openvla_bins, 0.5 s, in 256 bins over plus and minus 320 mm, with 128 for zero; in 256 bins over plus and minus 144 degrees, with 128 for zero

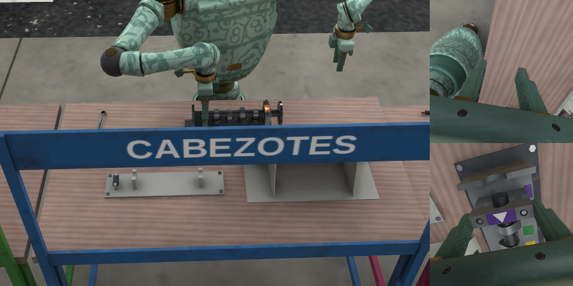R -33 -121 1852, -1 71 70, -4 -70 71, 79. L 434 -280 1955, -2 71 71, 7 71 -71, 41. Base. Camera 1359, 1 -71 -70

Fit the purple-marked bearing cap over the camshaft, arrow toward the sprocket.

128 131 131 128 128 128 165 128 128 128 128 128 128 95 128 128 128
